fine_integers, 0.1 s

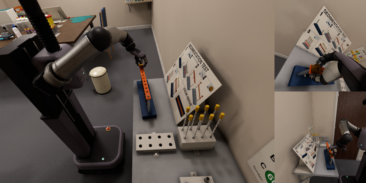R 458 139 972, 0 0 -100, 89 -46 0, 31, tips 12 17 104, 21 61 106, 5 60 105, -8 35 47. Base. Camera 470 -620 1437, -6 74 -67, 100 -1 -9
45766,13920,97239,-26802,-16362,75,3100,1188,1699,10442,2053,6124,10553,507,5993,10491,-834,3482,4705,0,0,0

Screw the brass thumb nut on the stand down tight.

45607,13951,97290,-19597,-24551,81,3114,1194,1688,10442,2051,6136,10551,504,6004,10488,-832,3497,4758,-8,-9,0
